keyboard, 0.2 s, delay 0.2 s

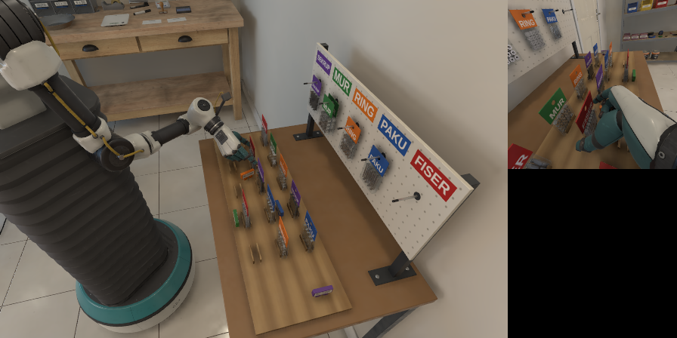R -15 644 714, 69 71 16, 23 -1 -97, 57, tips 16 -3 125, 15 96 126, 6 44 74, -10 40 66, -22 39 60. Base. Camera 716, -1 71 70, 100 1 0

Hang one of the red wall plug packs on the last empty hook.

> x31 thumb 0 5 0 index 0 -5 0 middle 0 0 -1 little 0 0 -1
